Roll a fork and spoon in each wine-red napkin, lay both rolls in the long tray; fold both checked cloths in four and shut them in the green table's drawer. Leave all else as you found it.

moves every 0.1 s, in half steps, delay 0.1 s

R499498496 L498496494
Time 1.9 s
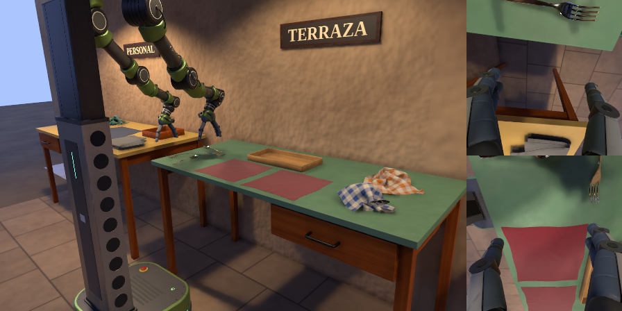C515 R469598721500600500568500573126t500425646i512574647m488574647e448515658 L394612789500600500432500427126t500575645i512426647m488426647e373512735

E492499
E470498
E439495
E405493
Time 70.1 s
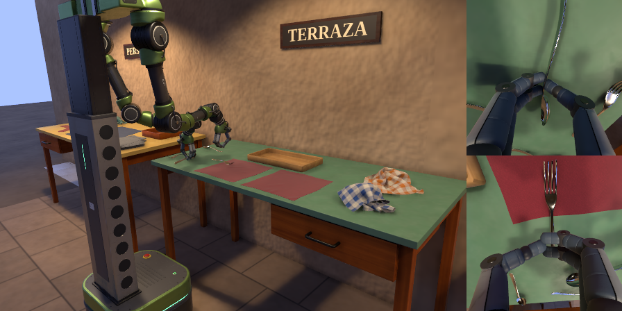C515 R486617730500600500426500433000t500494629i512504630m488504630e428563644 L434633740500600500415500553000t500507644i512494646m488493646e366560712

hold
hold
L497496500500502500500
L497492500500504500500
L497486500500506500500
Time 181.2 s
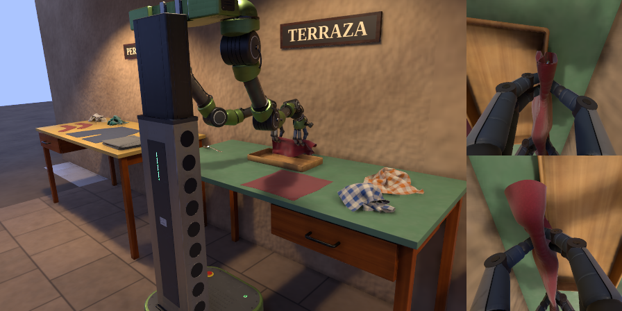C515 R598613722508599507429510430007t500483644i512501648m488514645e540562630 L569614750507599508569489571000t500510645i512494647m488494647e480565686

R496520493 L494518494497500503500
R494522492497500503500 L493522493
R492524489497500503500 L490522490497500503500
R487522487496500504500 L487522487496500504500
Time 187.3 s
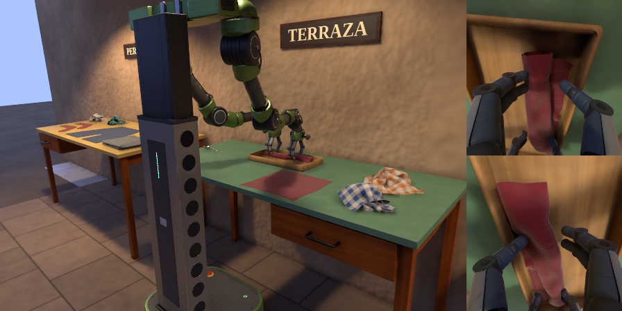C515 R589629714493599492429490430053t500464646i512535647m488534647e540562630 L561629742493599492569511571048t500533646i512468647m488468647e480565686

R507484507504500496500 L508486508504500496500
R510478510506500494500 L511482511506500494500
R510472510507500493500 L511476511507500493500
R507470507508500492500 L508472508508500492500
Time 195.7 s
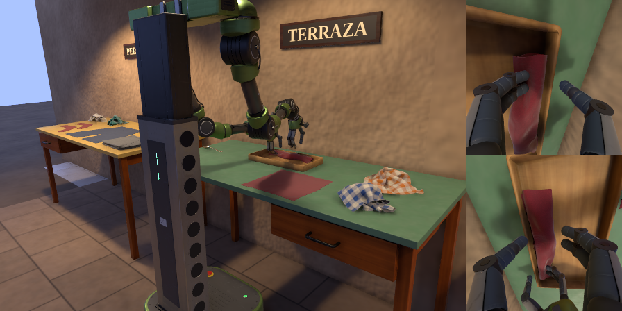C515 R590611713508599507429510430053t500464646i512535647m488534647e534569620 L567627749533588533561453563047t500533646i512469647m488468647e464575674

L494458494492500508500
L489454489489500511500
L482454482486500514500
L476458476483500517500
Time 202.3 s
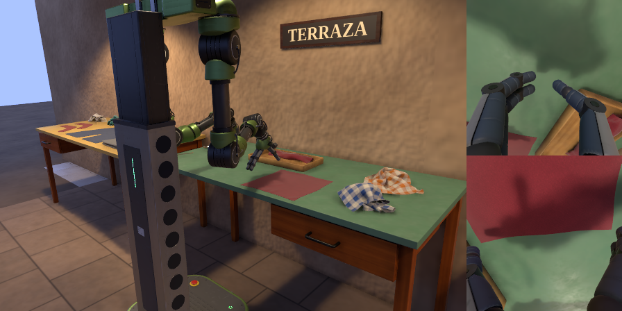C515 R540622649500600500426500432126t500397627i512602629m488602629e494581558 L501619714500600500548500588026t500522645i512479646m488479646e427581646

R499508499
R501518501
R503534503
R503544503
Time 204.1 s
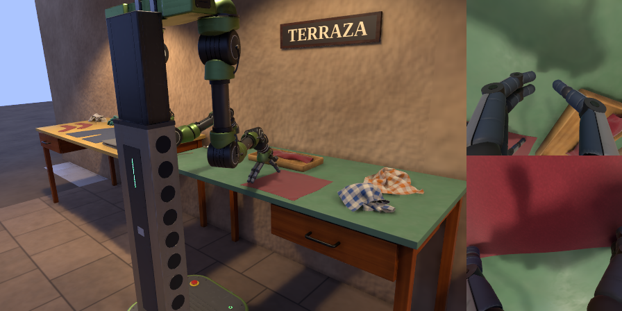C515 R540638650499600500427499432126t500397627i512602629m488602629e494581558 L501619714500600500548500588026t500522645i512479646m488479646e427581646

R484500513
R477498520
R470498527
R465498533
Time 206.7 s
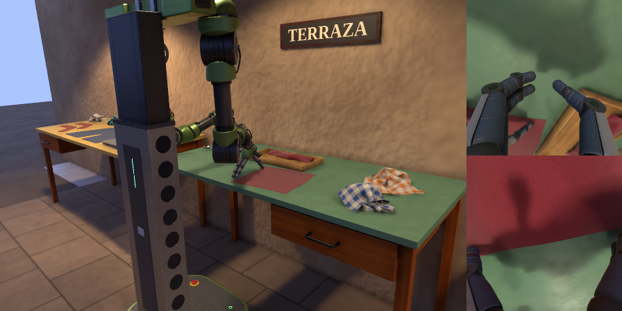C515 R522638667498600498430497429126t500397627i512602629m488602629e497581570 L501619714500600500548500588026t500522645i512479646m488479646e427581646

R511498489500482500500
R513498487500482500500
R511502489501484499500
R507504490504488499500
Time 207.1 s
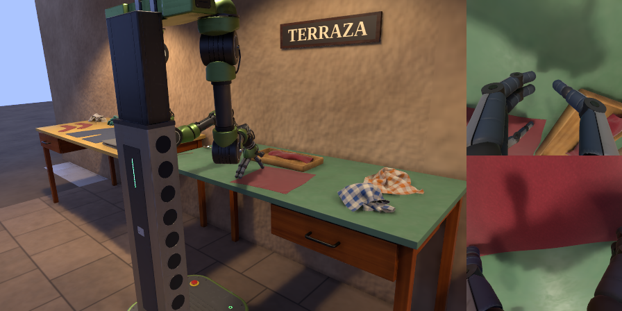C515 R524637665498600497438496422126t500397627i512602629m488602629e497581569 L501619714500600500548500588026t500522645i512479646m488479646e427581646

R504506493506492497500
R501506496506496497500
R500504497504498496500
hold
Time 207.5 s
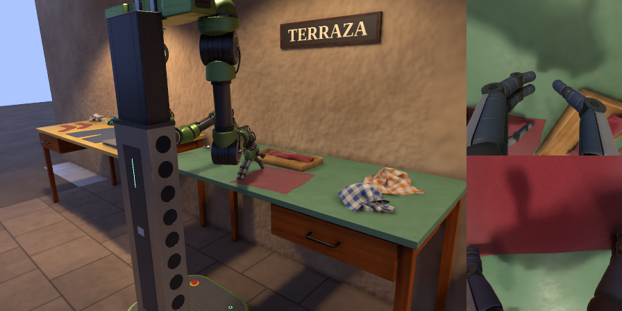C515 R525638665499600500441500419126t500397627i512602629m488602629e497581566 L501619714500600500548500588026t500522645i512479646m488479646e427581646

hold
hold
R494502503500502500500
R487502507500504500500
R476500516501508499500
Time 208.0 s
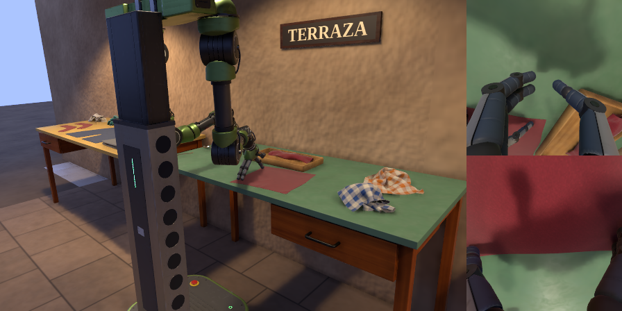C515 R525638665500600500442500419126t500397627i512603628m488603628e496581566 L501619714500600500548500588026t500522645i512479646m488479646e427581646

R468500521501512499500i500499501
R463500526501514499500
R460500528500514500500
R460500528501514501500i500498501m500499501
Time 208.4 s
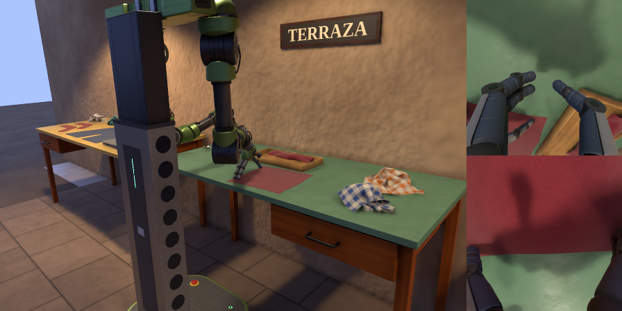C515 R521639668500600500437500422126t500397627i512603628m488603628e497581569 L501619714500600500548500588026t500522645i512479646m488479646e427581646

R460500526501514501500
R466500523501512499500i500498501m500498501
R473502518501510499500m500499500
hold
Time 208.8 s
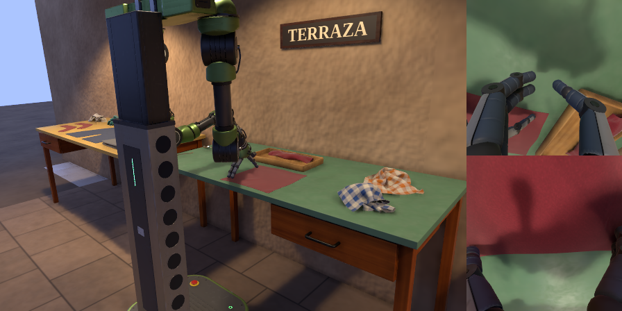C515 R515638672500600500432500427126t500397627i512601629m488602629e496580573 L501619714500600500548500588026t500522645i512479646m488479646e427581646

R492502506i500501499m500502499
hold
Ri500502498m500502498
Rm500500499
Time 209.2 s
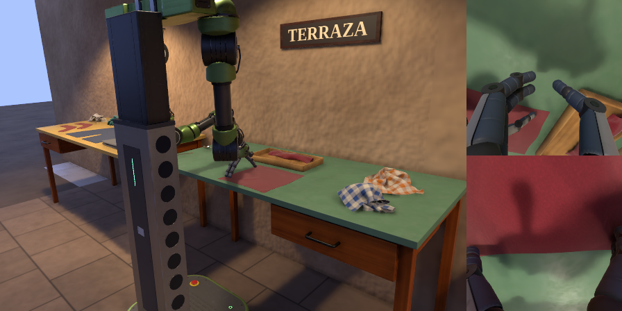C515 R512638674500600500430499429126t500397627i512601630m488603628e496580575 L501619714500600500548500588026t500522645i512479646m488479646e427581646

Ri500502498m500499500
Rm500501499 B500502500
Ri500503498 B500508500
R500502497 B500516500
Rm500502499 B500526500
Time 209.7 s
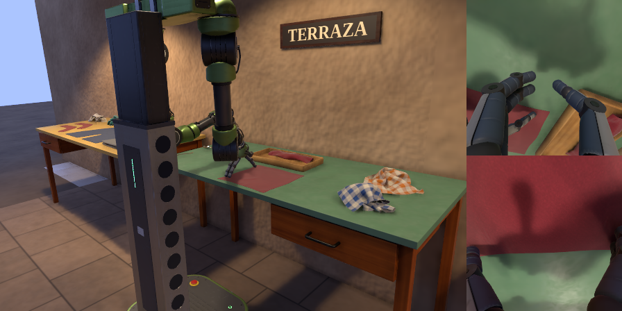C515 R512638674499600500430499429126t500397627i512602629m488601629e495580576 L500618715500600500548500588026t500522645i512479646m488479646e426581647

Ri500499500 B499535499
Ri500499501 B499543499
Ri500499501 B499550499
B499556500
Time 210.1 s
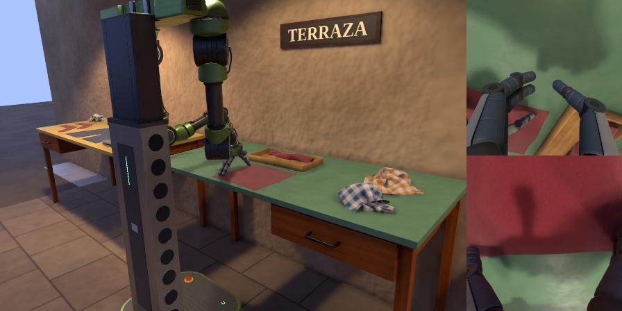C515 R503639683500600500430500429126t500397627i512603628m488604627e486580585 L491619724500600500548500588026t500522645i512479646m488479646e416581656

Rm500498501 B499561499
Ri500498501 B499564499
Rm500498501 B499567499
Ri500498501 B499569500
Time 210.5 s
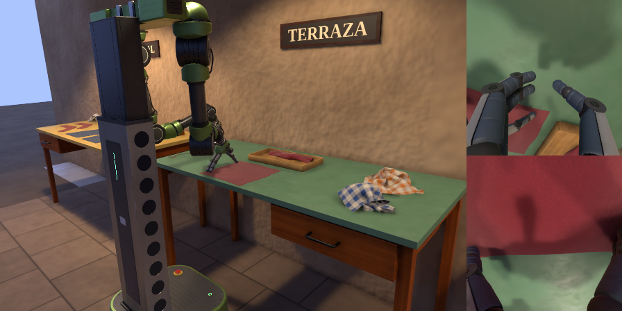C515 R485639700500600500429500429126t500397627i512603628m488603628e468580602 L474619741500600500548500588026t500522645i512479646m488479646e399581673

B499571500
B499570499
Ri500501499 B499568499
Ri500502498 B499565499
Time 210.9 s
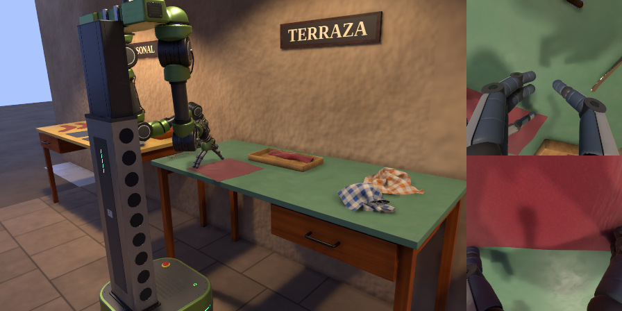C515 R464638721500600500430499429126t500397627i512600630m488601629e447580622 L453619761500600500548500588026t500522645i512479646m488479646e378581693

B499561499
Rm500501499 B499555499
Ri500503498 B499549500
B499542500
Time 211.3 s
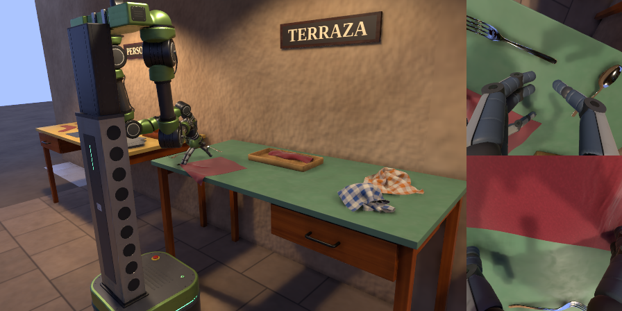C515 R446638739500600499429499429126t500397627i512601630m488601629e429580640 L435619779500600500548500588026t500522645i512479646m488479646e361581711

B499535500
Rm500501499 B499526499
Ri500499501 B500517500
Rm500501499 B500508500
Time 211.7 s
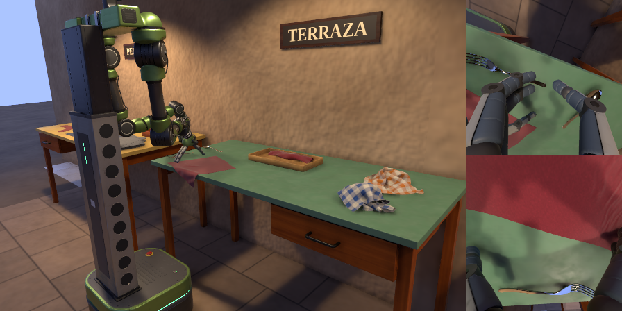C515 R435639749500600500429499429126t500397627i512604628m488602629e418580650 L424619790500600500548500588026t500522645i512479646m488479646e350581722

hold
Rm500501499
hold
Ri500499501
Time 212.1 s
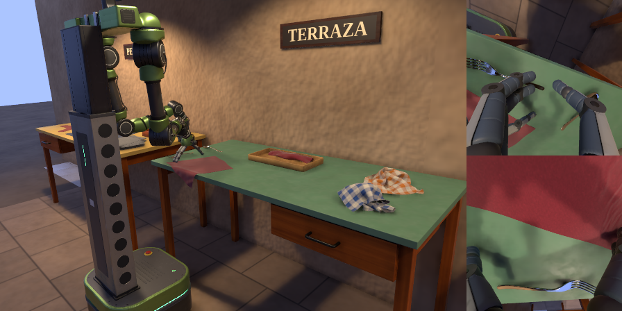C515 R434639750500600500429500430126t500397627i512603628m488602628e417580652 L423619791500600500548500588026t500522645i512479646m488479646e348581723

hold
hold
Ri500498501
hold
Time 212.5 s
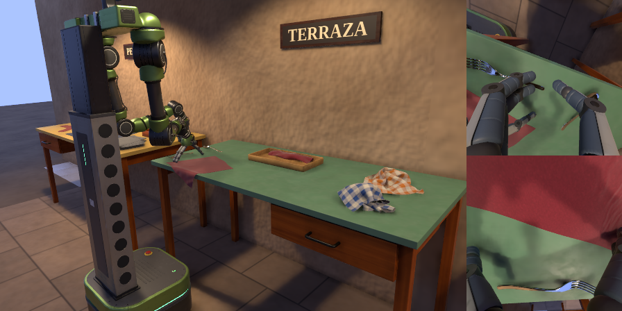C515 R434639750500600500429500429126t500397627i512603628m488602628e417580652 L423619791500600500548500588026t500522645i512479646m488479646e348581723

hold
R499498499500500500500
hold
hold
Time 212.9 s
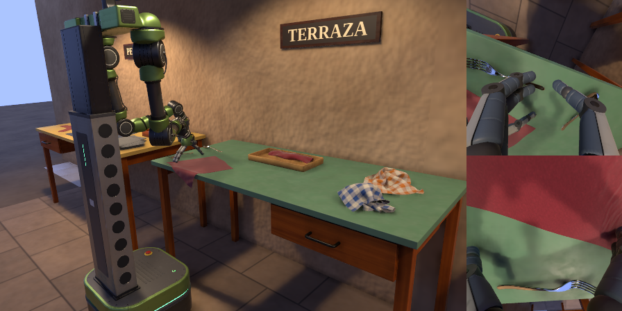C515 R434638750500600500429499430126t500397627i512602629m488602629e417580652 L423619791500600500548500588026t500522645i512479646m488479646e348581723

R500490497501502499500i500500499
R503480494501504499500m500501500
R507470487501508499500i500502498
R512462476500514500500i500504497m500499500
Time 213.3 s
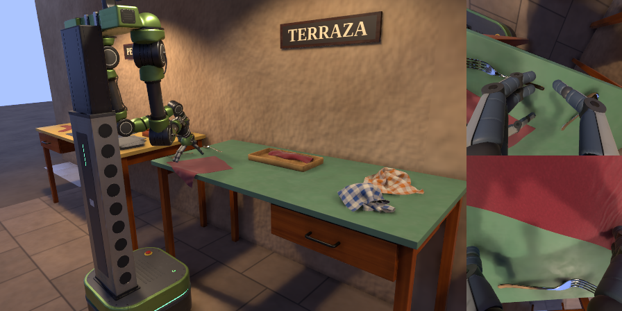C515 R434637750500600500429499430126t500397627i512598631m488603628e417580652 L423619791500600500548500588026t500522645i512479646m488479646e348581723

R524462459500520503500
R533464443499526504500
R542472426499532504500
R547480415499534504500
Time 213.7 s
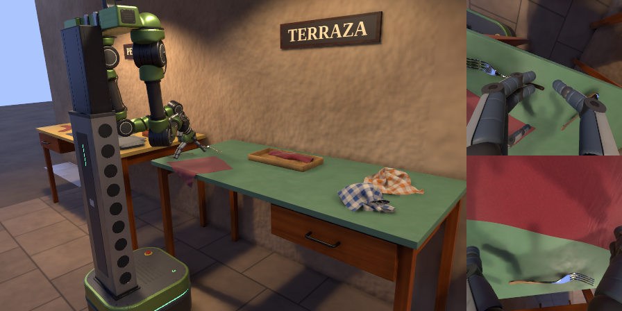C515 R438632745499600500422499437126t500397627i512601630m488600630e417581648 L423619791500600500548500588026t500522645i512479646m488479646e348581723

R551486410499536504500m500503498
R554490408497536506500
R554490408496536504500
R553490406496536504500
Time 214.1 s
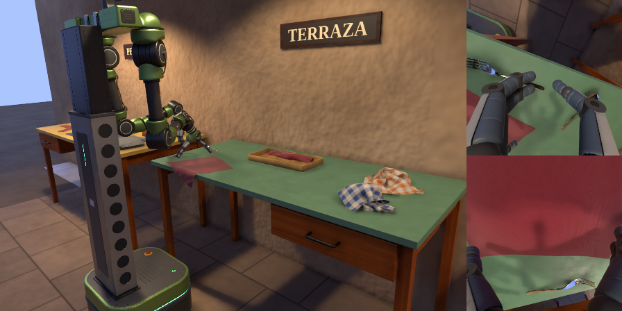C515 R446629731496600500411496454126t500397627i512601630m488602629e416581639 L423619791500600500548500588026t500522645i512479646m488479646e348581723

R553490406496536504500
R551490408497536506500
R553492409497534506500
R553496409497532503500
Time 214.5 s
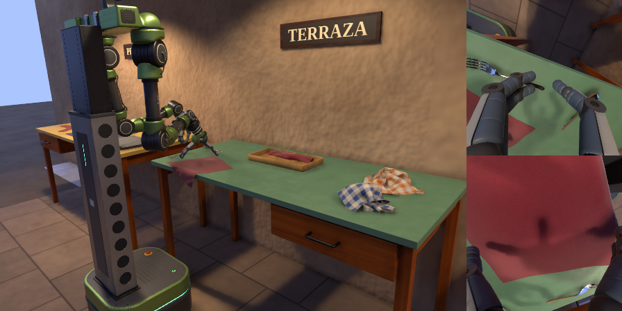C515 R454627716492600499404492473126t500397627i512601630m488603628e414581631 L423619791500600500548500588026t500522645i512479646m488479646e348581723

R554502410497526503500
R554510413497522500500
R550520423
R545526434497508500500
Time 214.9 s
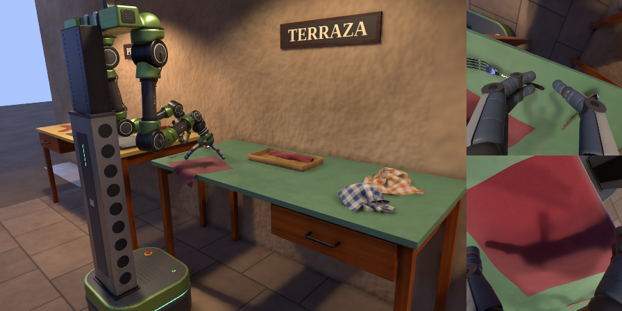C515 R463627702490599500401490488126t500397627i512601630m488603628e410580625 L423619791500600500548500588026t500522645i512479646m488479646e348581723

R533528449
R524526464
R513524479
R506522489
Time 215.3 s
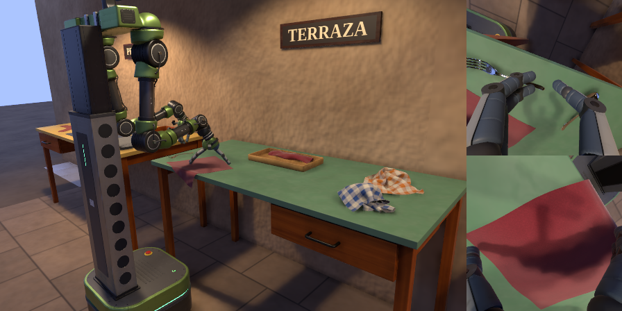C515 R470632693489599499401489492126t500397627i512601630m488603628e406580623 L423619791500600500548500588026t500522645i512479646m488479646e348581723

R501520496501500499500
R499516499
R499512499
hold
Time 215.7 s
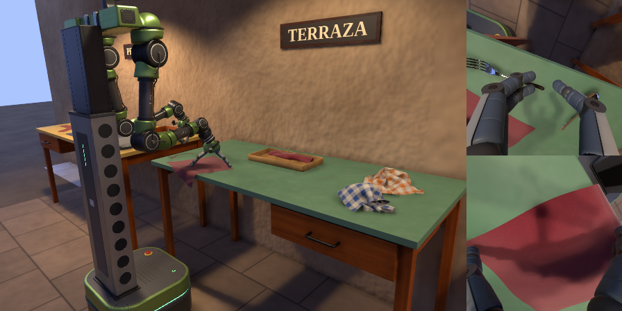C515 R471635691490599499401490492126t500397627i512601630m488603628e405580623 L423619791500600500548500588026t500522645i512479646m488479646e348581723

hold
R499502499
R500502500
R500502503
R504500507
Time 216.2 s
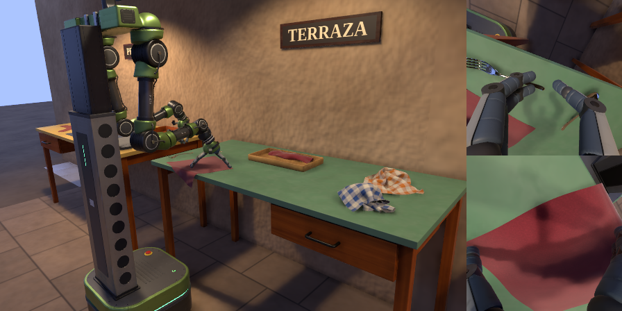C515 R471636691490600500401490492126t500397627i512601630m488603628e405580623 L423619791500600500548500588026t500522645i512479646m488479646e348581723

R509500514
R514500520
R519500524
R522500529
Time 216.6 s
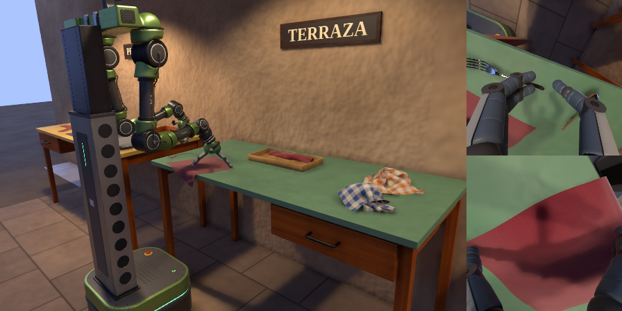C515 R472636693490600499401490492126t500397626i512601630m488603628e406580624 L423619791500600500548500588026t500522645i512479646m488479646e348581723

R524500532
R526500537
R526500537t500501501
R526500537
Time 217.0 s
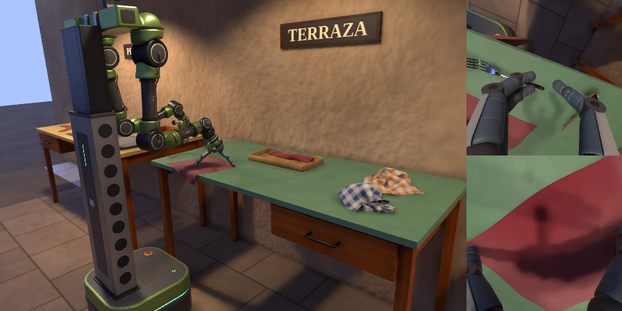C515 R476636698490600499401490492126t500397626i512601630m488603628e410581629 L423619791500600500548500588026t500522645i512479646m488479646e348581723

R524500535
R526500534
R526500534
R526500534
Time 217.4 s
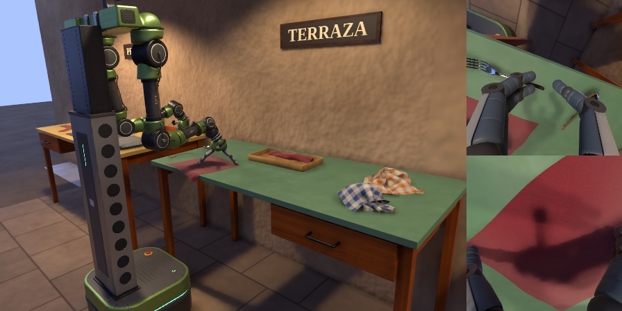C515 R480636704490600499401490492126t500397626i512601630m488603628e415581635 L423619791500600500548500588026t500522645i512479646m488479646e348581723

R523500531
R519500527
R514500520
R509500514
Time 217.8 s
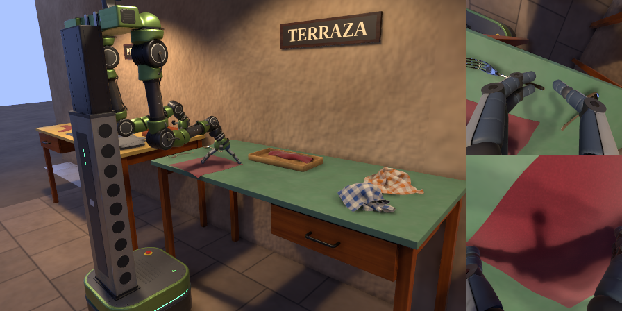C515 R484636710490600499401490492126t500397626i512601630m488603628e419581640 L423619791500600500548500588026t500522645i512479646m488479646e348581723

hold
hold
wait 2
R503500500
R509500503
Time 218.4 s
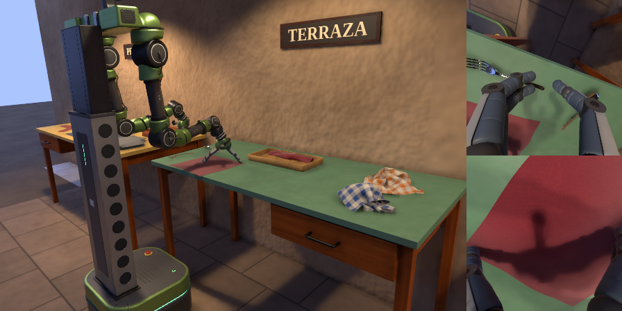C515 R485636712490600499401490492126t500397626i512601630m488603628e420581642 L423619791500600500548500588026t500522645i512479646m488479646e348581723

R517500505
R523500508t500502501
R528500511
R528500511
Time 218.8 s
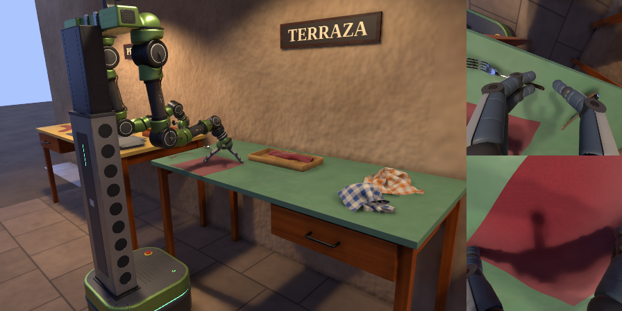C515 R488636712490600499401490492126t500397627i512601630m488603628e422581644 L423619791500600500548500588026t500522645i512479646m488479646e348581723

R524502510t500499499
R518502507t500497498
Rt500497497
Rt500497498
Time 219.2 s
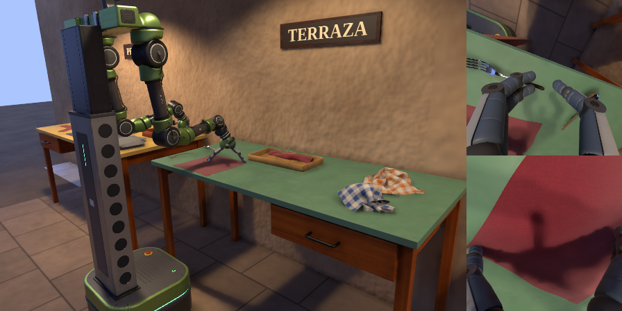C515 R492636714491600499401491492126t500399628i512601630m488603628e424581647 L423619791500600500548500588026t500522645i512479646m488479646e348581723

hold
hold
hold
R499492499
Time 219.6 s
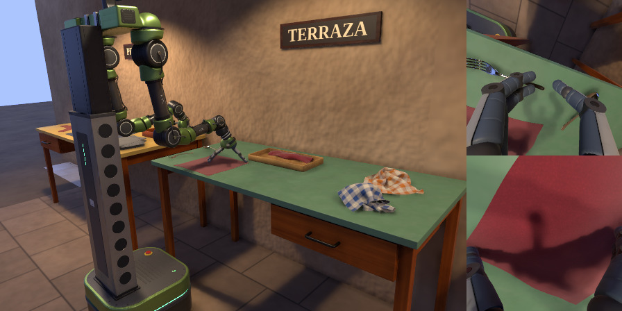C515 R492636714490600499401490492126t500396626i512601630m488603628e425580647 L423619791500600500548500588026t500522645i512479646m488479646e348581723

R497482497t500501500
R494466497
R491454497t500501500
R489446497
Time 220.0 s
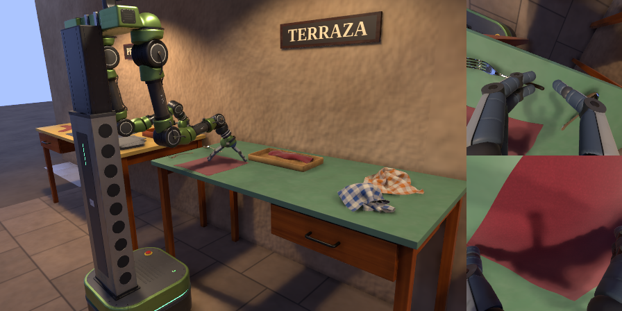C515 R492633714490599500401490492126t500398628i512601630m488603628e425580647 L423619791500600500548500588026t500522645i512479646m488479646e348581723

R489444497
R490452496
R493462496t500497498
hold
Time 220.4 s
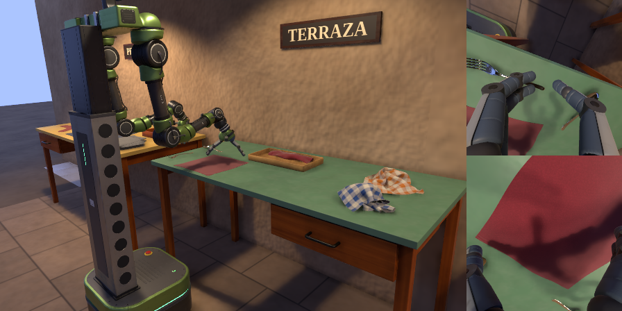C515 R491625714490599500401490492126t500400629i512601630m488603628e424581647 L423619791500600500548500588026t500522645i512479646m488479646e348581723

R499488499
hold
hold
hold
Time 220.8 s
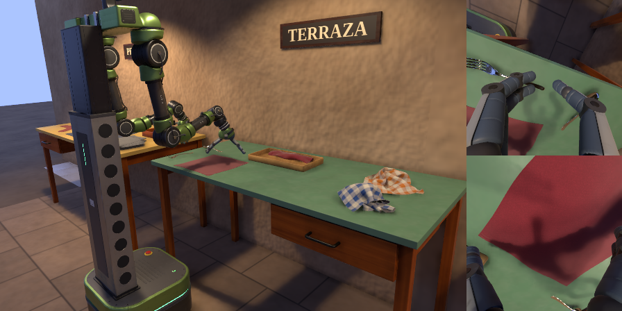C515 R490623714490599499401490492126t500397627i512601630m488603628e424581647 L423619791500600500548500588026t500522645i512479646m488479646e348581723

hold
Rt500504503i500498502m500496503
Rt500513510i500489509m500487510
Rt500522515i500479514m500478515
Rt500523515i500476515m500476515
hold
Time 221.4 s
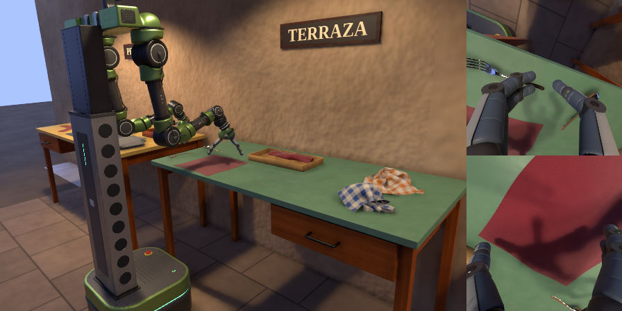C515 R490623714490599499401490492126t500413639i512587640m488587640e424580647 L423619791500600500548500588026t500522645i512479646m488479646e348581723

hold
hold
hold
R497498497t500505500i500495500m500495500 L501500499t500498500i500502500m500502500
R497498497500502500500t500513500i500488500m500487500 L504500501500502500500t500497499
